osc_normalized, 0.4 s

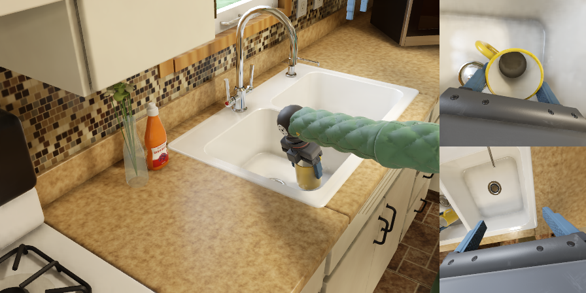R 739 32 1154, 0 0 -100, 0 -100 0, 110. L 655 511 807, -8 -38 -92, -98 18 1, 79. Camera 185 1566 1582, 51 -68 -52, -81 -59 -2

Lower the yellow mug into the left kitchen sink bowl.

[-0.002, -0.002, 0.001, 0.000, 0.000, 0.000, -1.00, -0.004, -0.020, -0.039, 0.058, -0.025, 0.000, -0.25]
